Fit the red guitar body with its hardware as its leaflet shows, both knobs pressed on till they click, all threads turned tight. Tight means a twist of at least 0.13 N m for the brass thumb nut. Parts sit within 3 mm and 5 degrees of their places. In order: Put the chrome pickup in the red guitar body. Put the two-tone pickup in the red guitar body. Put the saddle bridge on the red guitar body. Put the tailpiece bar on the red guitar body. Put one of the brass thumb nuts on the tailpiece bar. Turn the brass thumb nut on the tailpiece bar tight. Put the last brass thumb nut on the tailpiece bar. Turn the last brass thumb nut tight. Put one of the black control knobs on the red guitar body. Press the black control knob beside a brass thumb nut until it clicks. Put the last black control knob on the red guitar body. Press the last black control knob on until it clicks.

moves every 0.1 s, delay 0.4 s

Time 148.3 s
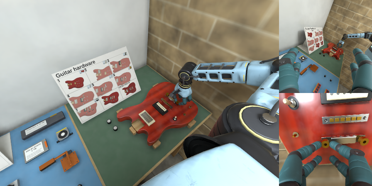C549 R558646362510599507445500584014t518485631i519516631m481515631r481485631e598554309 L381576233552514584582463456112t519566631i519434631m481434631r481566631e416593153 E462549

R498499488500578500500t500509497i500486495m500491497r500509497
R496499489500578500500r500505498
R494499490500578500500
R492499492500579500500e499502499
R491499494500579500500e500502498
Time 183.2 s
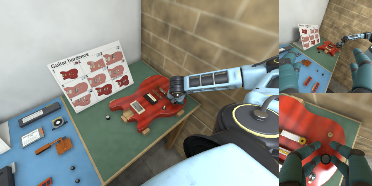C549 R551643363523588541587500451017t518483631i519516631m481518632r481483631e597554311 L381574233552514584582463456112t519566631i519434631m481434631r481566631e416593153 E462549

R500507499
R500508499
hold
Rr500515495
hold
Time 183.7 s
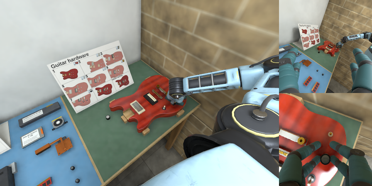C549 R551645363523588541587500451017t518483631i519516631m481517631r481482631e596555312 L381574234552514584582463456112t519566631i519434631m481434631r481566631e416593153 E462549

hold
Rt500494500i500506500m500491496r500509496
Rt500492500i500508500m500494496r500506496
Rm500496496r500505496
Rm500496497r500503497
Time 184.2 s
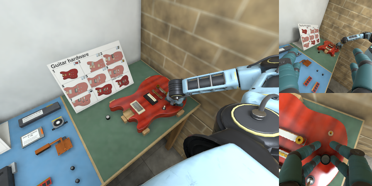C549 R551646363523588541587500451017t518483631i519516631m481517631r481482631e595555313 L381574234552514584582463456112t519566631i519434631m481434631r481566631e416593153 E462549

Rm500497498r500502498
Rm500498498r500501499
Rm500499499r500500499
Rm500500499r500499501
Rm500501501r500498501
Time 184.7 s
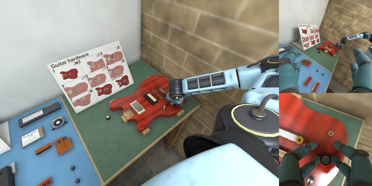C549 R551646363523588541587500451032t518475631i519524631m481519629r481482629e595555313 L381574233552514584582463456112t519566631i519434631m481434631r481566631e416593153 E462549

Rm500502501r500497501
Rm500503501r500496501
Rm500504502
Rr500497501
R501497499
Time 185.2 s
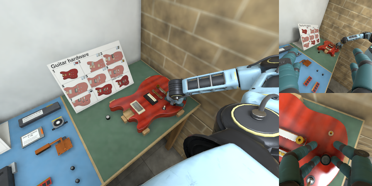C549 R551646363523588541587500451033t518475631i519524631m481520629r481480630e595555313 L381574233552514584582463456112t519566631i519434631m481434631r481566631e416593153 E462549

R501492499
R502487498
R505484497501500500500
R510487494e512498484
R517493491e514497480
R519500490e512498482
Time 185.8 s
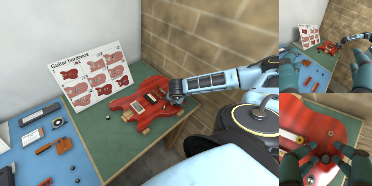C549 R551645363523588541587500451033t518475631i519524631m481524631r481476631e596555312 L381574233552514584582463456112t519566631i519434631m481434631r481566631e416593153 E462549

R514504492e507499489
R507507496
R502509498
R501509499
R501509499
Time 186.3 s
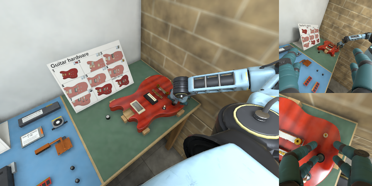C549 R556641360523588542587501451033t518475631i519524631m481524631r481476631e601553306 L381574234552514584582463456112t519566631i519434631m481434631r481566631e416592153 E462549

R502509499r500498502
Rr500497502
R502508499
Rr500496503
Rr500495503
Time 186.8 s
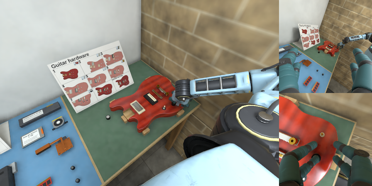C549 R557644360523587543587502451033t518475631i519524631m481524631r481478629e601554307 L381575234552514584582463456112t519566631i519434631m481434631r481566631e416593153 E462549

hold
Rr500494504
Rr500493504
R500506499t500498500i500502500m500502500r500491504
R494496499500499500500r500490503
R484486498501498501500i500502500r500489503
R466480496501496505500r500488503
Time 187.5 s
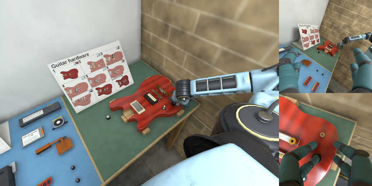C549 R556644360522588543587503451033t518475631i519524631m481524631r481478630e601554307 L381575234552514584582463456112t519566631i519434631m481434631r481566631e416593153 E462549

R450478494501494510500r500498500
R438483491501492516500r500504498
R433488490501491519500
R430492491500490520500r500504498
R427495491499489518500
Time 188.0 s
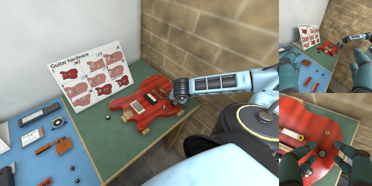C549 R548639359516588544588507453037t518473631i519526631m481526631r481468634e600554307 L381574233552514584582463456112t519566631i519434631m481434631r481566631e416592152 E462549

R424497491498489515500
R421498490498490512500
R420499489498491510500e452506540
R419501489498491507500e443506540
R419502489499493501500e429506540
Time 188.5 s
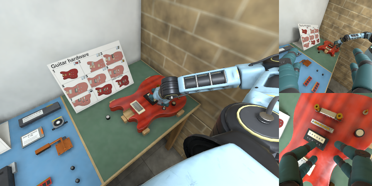C549 R519635356489589545589528465037t518473631i519526631m481526631r481473631e593555316 L381574234552514584582463456112t519566631i519434631m481434631r481566631e416592153 E462549

R421503490500495493500e414506537
R425504490502498484500e397506530
R431505491504500477500e390504519
R437506491505501475500
R444506491505502477500
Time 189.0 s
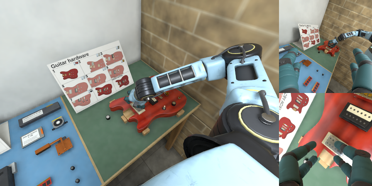C549 R487636352480589541591532474037t518473631i519526631m481526631r481474631e569558332 L381574233552514584582463456112t519566631i519434631m481434631r481566631e416593153 E462549

R453506491504501483500
R463506492503500489500
R477504495502500495500
hold
hold
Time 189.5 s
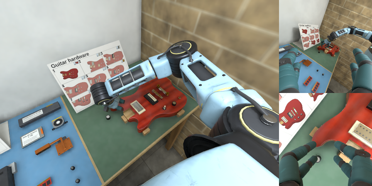C549 R463639349508589545596504474037t518473631i519526631m481526631r481473631e529561335 L382574233552514584582463456112t519566631i519434631m481434631r481566631e417592152 E462549

hold
hold
hold
hold
hold
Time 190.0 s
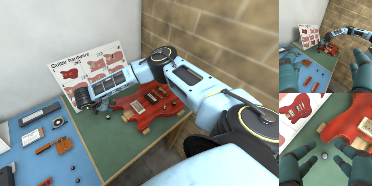C549 R457640348512588546597500474037t518473631i519526631m481526631r481473631e520562332 L382574233552514584582463456112t519566631i519434631m481434631r481566631e417593152 E462549

R502500501
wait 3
R502499500
hold
hold
R501506499
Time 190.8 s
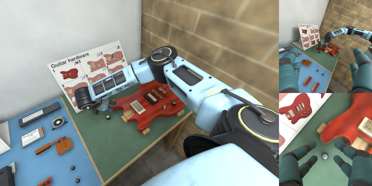C549 R457640348512588547597500474037t518473631i519526631m481526631r481473631e520562332 L382574233552514584582463456112t519566631i519434631m481434631r481566631e417592152 E462549

R500514498
R499523497
R499527497
R499529497
R500529498
R501526499
R501522499
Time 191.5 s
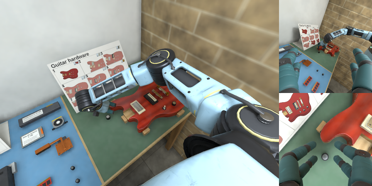C549 R456646348513588546597500474037t518473631i519526631m481526631r481473631e519565331 L382574233552514584582463456112t519566631i519434631m481434631r481566631e417592152 E462549

R502516499
R501512500
hold
R501503500
hold
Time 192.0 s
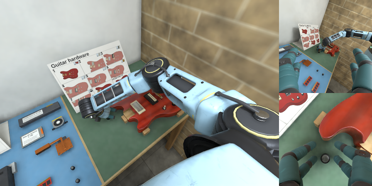C549 R456656347513588546597500474037t518473631i519526631m481526631r481473631e516571328 L382574233552514584582463456112t519566631i519434631m481434631r481566631e417592152 E462549

hold
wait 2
Rt500505500i500495500m500495500r500510500
hold
Rt500505500i500495500m500495500r500505500
Rt500505500i500495500m500495500r500504500
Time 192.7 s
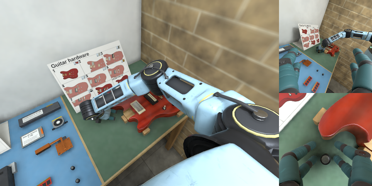C549 R456658347512588547597500474037t518473631i519526631m481526631r481473631e516572328 L382574233552514584582463456112t519566631i519434631m481434631r481566631e417593152 E462549

Rt500505500i500495500m500495500
Rt500502499i500496499m500496499r500504499
Rt500504498i500493497m500492497r500509497
Rt500506497i500489496m500487495r500514495
hold
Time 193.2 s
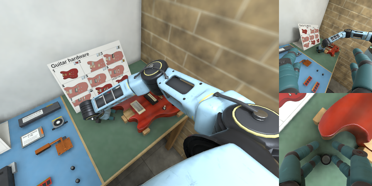C549 R456658347512588547597500474022t518481631i519520631m481520631r481481631e516572328 L382574233552514584582463456112t519566631i519434631m481434631r481566631e417593153 E462549

hold
hold
Ri500499499
hold
hold
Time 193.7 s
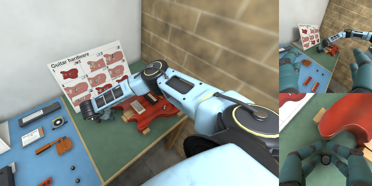C549 R456658347512588547597500474004t518487628i519508627m481518631r481483631e516572328 L382574233552514584582463456112t519566631i519434631m481434631r481566631e417593153 E462549

R502486500
R504473501499500501500
R518461505498500505500
R535458509497501510500
R551463513495500517500
R562470516494500523500
R569478517495500526500
R573482517496502526500
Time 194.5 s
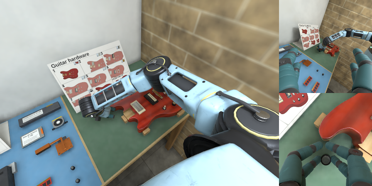C549 R458650348510588546597503474004t518488628i519508627m481518631r481483631e524566333 L382574233552514584582463456112t519566631i519434631m481434631r481566631e417593153 E462549

R577485517498504519500e602486474
R580488518500507510500
R582491519501509502500
R582493520502511496500
R582495520502511494500
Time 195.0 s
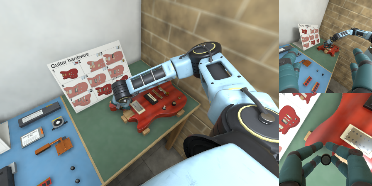C549 R482639354482590540591531473004t519488628i519508627m481518631r481483631e566559333 L382574233552514584582463456112t519566631i519434631m481434631r481566631e416592152 E462549

R582497520502512492500
R581499520501512488500
R578500519500513484500
R574502519498513480500
R571504518496512478500
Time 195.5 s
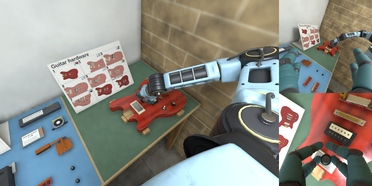C549 R514636362485588544587533462004t519488628i519508627m481518631r481483631e591556318 L381575233552514584582463456112t519566631i519434631m481434631r481566631e416593153 E462549

R566505517496511480500
R561506516496510483500
R552507513497508488500
R542506510
R527504506499503496500
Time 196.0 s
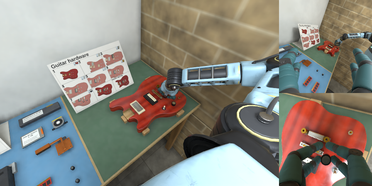C549 R544637370513589543584513448004t519488628i519508627m481518631r481483631e597554312 L381575234552514584582463456112t519566631i519434631m481434631r481566631e416593153 E462549

hold
hold
hold
hold
hold
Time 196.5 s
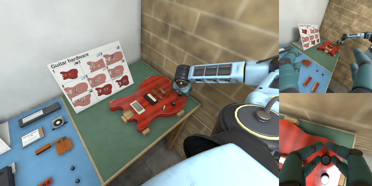C549 R562639375528588538581500441004t518488628i519508627m481518631r481483631e598554310 L381575233552514584582463456112t519566631i519434631m481434631r481566631e416593153 E462549

hold
hold
R500500498
hold
hold
R500499499
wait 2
R500500499503500499500
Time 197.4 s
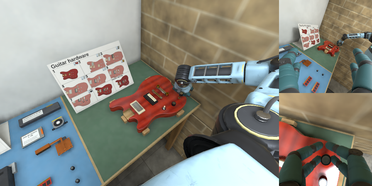C549 R563640374529588538580499440004t519488628i519508627m481518631r481483631e598554310 L381575233552514584582463456112t519566631i519434631m481434631r481566631e416593153 E462549

R500500499505500497500
R499500498507500495500
R499500498508500495500
R499500498508500494500
R499501498509500494500
R499501498509499494500
R499501498509499494500
